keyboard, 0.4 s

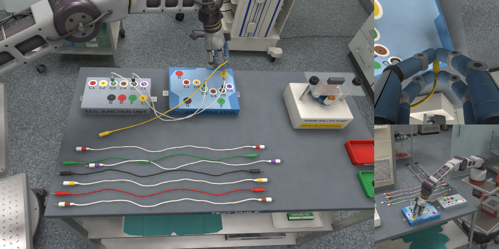R 176 679 719, 33 94 -9, 30 -1 95, 0, tips 18 -6 146, 18 5 147, -18 8 147, -18 -9 147. Base. Camera 767, 6 84 55, 100 -8 0

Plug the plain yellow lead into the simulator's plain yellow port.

> f4
